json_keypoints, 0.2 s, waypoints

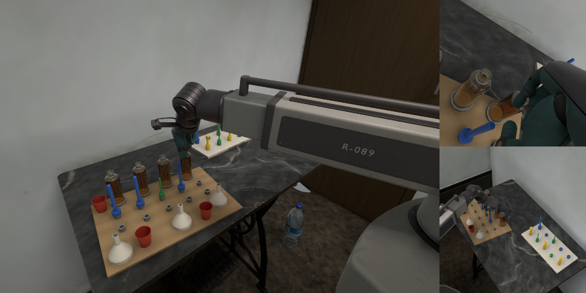R 599 327 139, -5 0 -100, 99 -10 -5, 5, tips 17 30 104, 18 65 105, 7 36 87, -8 31 78, -18 32 70. Base. Camera 14 493 499, 78 -40 -48, -45 -89 1
{"arm": {"points": [605.1, 327.3, 258.5, 586.7, 328.0, 139.2, 612.0, 325.5, 138.0], "thumb": [17.4, 30.3, 104.0], "index": [18.2, 65.3, 104.7], "middle": [6.5, 36.1, 86.9], "ring": [-8.4, 31.3, 78.2], "little": [-18.0, 32.4, 70.2]}, "base": [0.0, 0.0, 0.000]}

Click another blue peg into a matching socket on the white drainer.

{"arm": {"points": [591.3, 335.8, 251.4, 573.1, 336.7, 132.1, 598.0, 333.9, 130.9], "thumb": [17.4, 30.4, 104.0], "index": [18.1, 65.3, 104.7], "middle": [5.7, 35.8, 86.8], "ring": [-8.7, 31.0, 77.0], "little": [-17.6, 32.9, 70.6]}, "base": [0.0, 0.1, 0.000]}
